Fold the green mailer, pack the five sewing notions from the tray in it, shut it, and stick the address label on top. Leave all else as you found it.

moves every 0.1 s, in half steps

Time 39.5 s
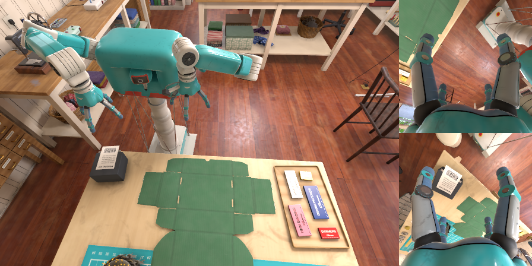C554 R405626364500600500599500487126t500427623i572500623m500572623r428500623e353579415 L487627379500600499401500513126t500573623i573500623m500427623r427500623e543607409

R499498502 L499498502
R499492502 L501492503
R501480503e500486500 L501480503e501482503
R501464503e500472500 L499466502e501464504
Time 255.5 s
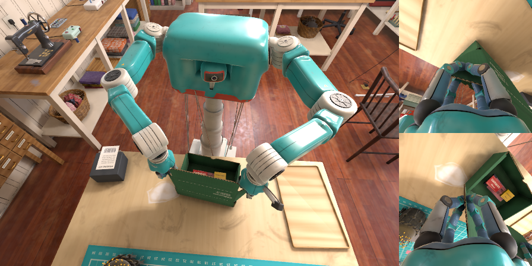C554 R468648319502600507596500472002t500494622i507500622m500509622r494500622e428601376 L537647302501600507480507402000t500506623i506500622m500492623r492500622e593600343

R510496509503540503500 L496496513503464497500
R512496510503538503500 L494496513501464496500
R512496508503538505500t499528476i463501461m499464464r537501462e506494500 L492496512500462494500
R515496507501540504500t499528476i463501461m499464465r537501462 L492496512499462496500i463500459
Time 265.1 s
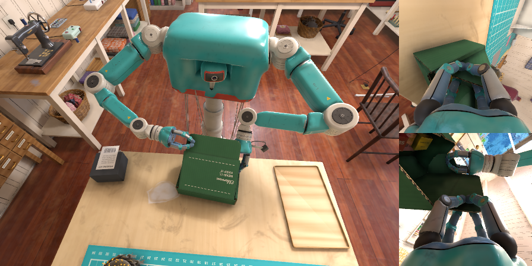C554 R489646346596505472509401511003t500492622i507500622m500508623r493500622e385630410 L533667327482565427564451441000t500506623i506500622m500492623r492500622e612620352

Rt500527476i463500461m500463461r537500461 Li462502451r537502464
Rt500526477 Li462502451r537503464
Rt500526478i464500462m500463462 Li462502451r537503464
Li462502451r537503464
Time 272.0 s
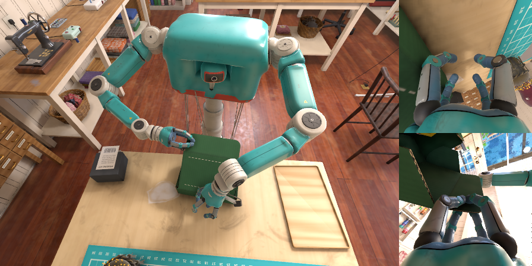C554 R488647347596502471514410541002t500493622i507500622m500508622r494500622e386637413 L499676293456586474548498412046t500530623i529500623m500470623r470500623e583619344

R501506498462500509500
R501506496461500511500 Li502500500
R501506496461502511500
R501506496462502509500
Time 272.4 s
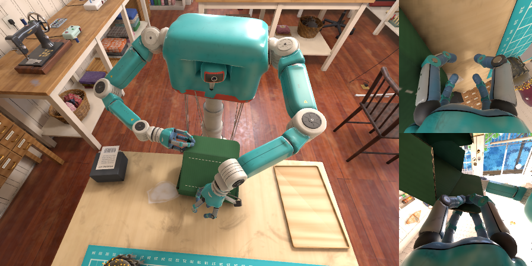C554 R488649347596500471519425563002t500493622i507500622m500508622r494500622e388642415 L499676293456586474548498412046t500530623i530500623m500470623r470500623e583619344

R500504494462502509500
R500504494461502511500 Li501500500
R501504492461502511500
R499504489461502511500
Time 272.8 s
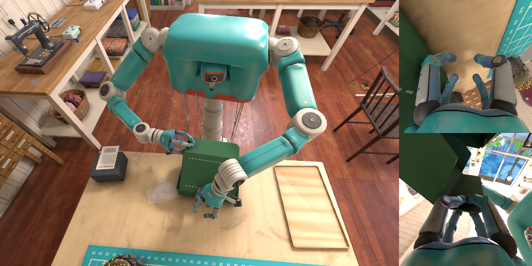C554 R488651346596497471523446581002t500493622i507500622m500508622r494500622e391648417 L499676293456586474548498412046t500530623i530500623m500470623r470500623e583619344

R499506489461502511500
R499506489461502511500
R499506489462502509500
R501504492463500509500
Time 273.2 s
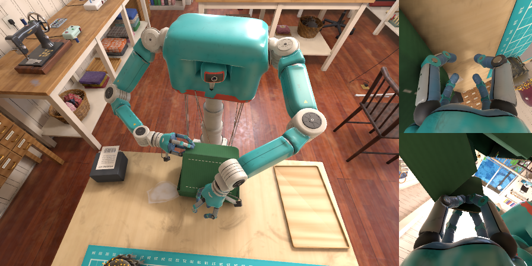C554 R488652344596495471526471592003t500492622i507500622m500508623r494500622e395653419 L499676293456586474548498412043t500530623i531500623m500473623r470500623e583619344

R502500494475500507500 Li500500499m500497500
Li499500500m500495500
L498500506500500500500m500494501
Lm500493501
Rt500526479i463500458m500463461r535500463 Lm500492501
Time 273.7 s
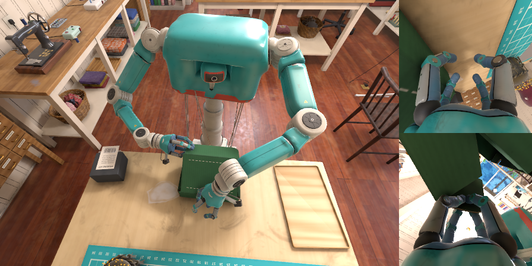C554 R488653344596494471527480594003t500492622i507500622m500508623r494500622e396654419 L499676293456586474548498412041t500530623i530500623m500475622r470500623e583619344

R503494499497498501500 Lm500491502
R503488499511498499500 Lm500490502
R502484501524500497500 Lm500489502
R502482501531500495500 L498498506
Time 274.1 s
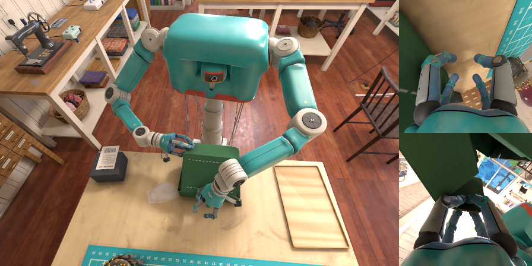C554 R488652344596495471526470592003t500492622i507500622m500508623r494500622e395652418 L499676293456586474548498413045t500530623i530500623m500472623r470500623e583619344

R501482503533500494500 Lm500491501
R499482502536502492500
R498482499535502494500
R498484499535500494500
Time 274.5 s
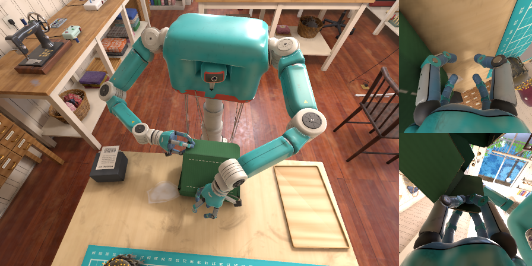C554 R488649344596498471523446581002t500492622i507500622m500508623r494500622e391646416 L499676293456586474548498413048t500530623i530500623m500468624r470500623e583619344

R498482499536500492500 Lm500495500
R498482499538502493500
R499484497535502494500 Lm500496500
R498490499520500496500 Lm500497500
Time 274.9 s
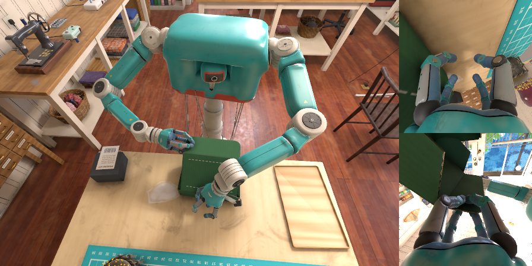C554 R488646344596500471519424562002t500493622i507500622m500508623r494500622e388640413 L499676293456586474548498413049t500530623i530500623m500467623r470500623e583619344

Lm500498500
R500496500
Lm500499501
Rt500520486i468500471m501469473r530500474
Rt500507496i487500492m500488493r512500493 Lm500499501
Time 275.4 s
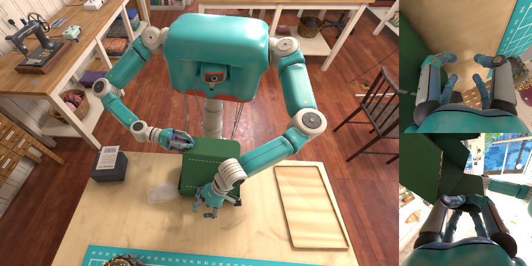C554 R488646344596500471519423561002t500492622i507500622m500508623r494500622e388639413 L499676293456586474548498412048t500530623i530500623m500468624r470500623e583619344

Rt500499500i501500500m500501500r499500500
Rt500498500i502500500m500502500r498500500 Lm500501500
Rt500497500i503500500m500503500r497500500
Rt500496500i504500500m500504500r497500500
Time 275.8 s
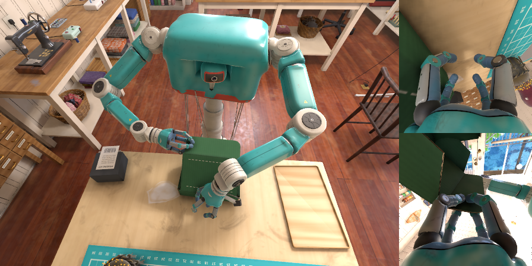C554 R488646343596500471519423561009t500489622i510500622m500511623r490500623e388639413 L499676294456586474548498412047t500530623i530500623m500469624r470500623e583619344

Rt500487500i514500500m500514500r486500500
Rt500475499i523500500m500524499r475500499
Rt500473500i527500501m500529499r471500500 Lm500500499
Rt500482500m500520500r479500500
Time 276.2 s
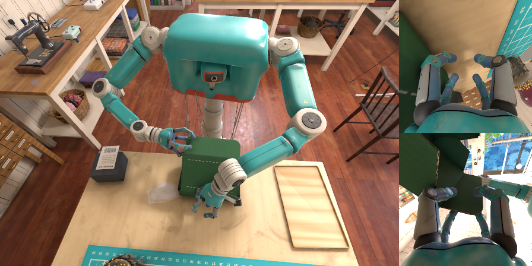C554 R488645344596500471519423561053t500468622i532500623m500534623r467500623e388639413 L499676293456586474548498413044t500530623i530500623m500472623r470500623e583619344

Rt500486501m500510500
Rt500489501
Lm500496501
Rt500491501
Rt500492500r500500501 Lm500495501
R499502497t500492500 Lm500494501
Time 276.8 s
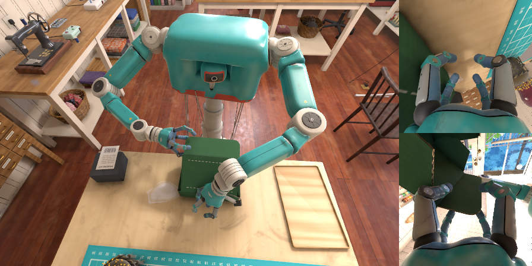C554 R488645344596501471519423561066t500461623i539500623m500539623r460500623e388639413 L499676293456586474549498413043t500530623i530500623m500473623r470500623e583619344

R499502497500500500500
Lm500493501
R495500496
R477500499 Lm500493501
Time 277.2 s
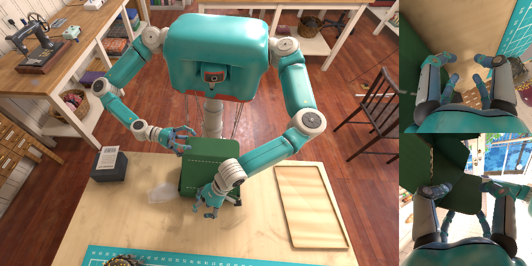C554 R488645344596501470520423561067t500459623i539500623m500539623r460500624e388638413 L499676293456586474549498413044t500530623i530500623m500472623r470500623e583619344

R457498503 Lm500493501
R448496507503500499500t500496500
R448490511504502499500t500499500
R455478515520512504500t500504500
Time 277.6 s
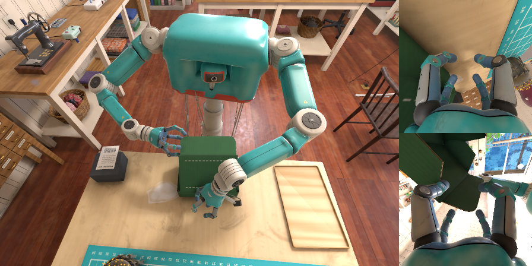C554 R478645345595502470520422559072t500454623i539500623m500539623r460500624e383637419 L499676293456586474548498412050t500530623i530500623m500466624r470500623e583619345

R465464516535522509500t500506500 Lm500501500
R478458516543528511500
R485460514547530511500 Lm500502500
R490462512543528509500 Lm500503500
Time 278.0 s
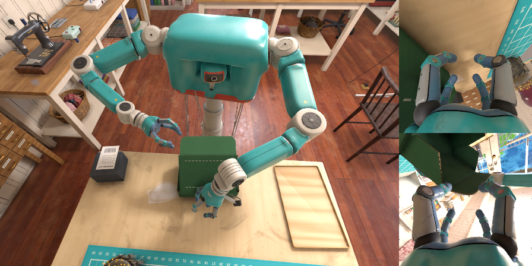C554 R472638348587520455535411528067t500460623i539500623m500540623r460500624e374612420 L499676294456586474548498412049t500530623i530500623m500467623r470500623e583619345

R491466510537524510500
R491468510535522509500
R493468510535522509500
R494468511533522508500
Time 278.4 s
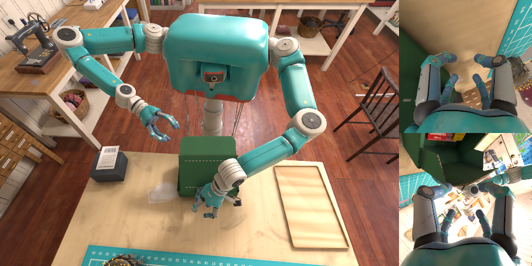C554 R470633349577539449543410496067t500460623i539500623m500540623r460500624e376583418 L499676293456586474548498412046t500530623i530500623m500470623r470500623e583619345

R496468507533520508500
R503470503534520513500
R509470497533520515500
R518470491532520518500
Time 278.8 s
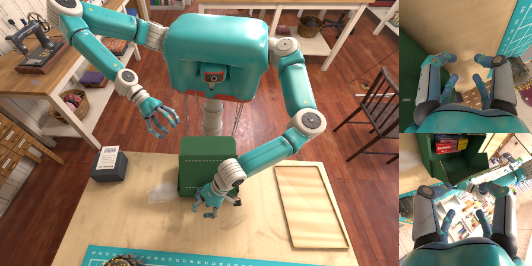C554 R470628350565557450547418467067t500460623i539500623m500540623r460500624e390556416 L499676293456586474548498412046t500530623i530500623m500470623r470500623e583619345

R534470479536518526500
R551470466538516533500e705372475
R564468457539518537500e724408481
R566470456540518540500e725452485
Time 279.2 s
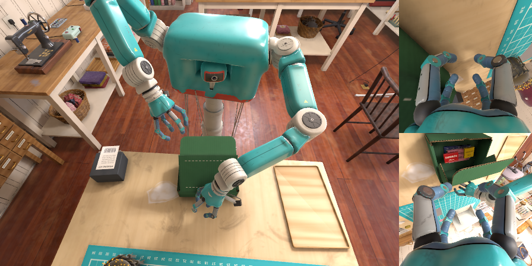C554 R479623343543582463557443441067t500460623i539500623m500540623r460500624e430531412 L499676293456586474548498412046t500530623i530500623m500470623r470500623e583619345

R568472457542518540500e709498482
R567474460540518538500e665534470
R545484477526512525500e589536476
R515494492510504509500
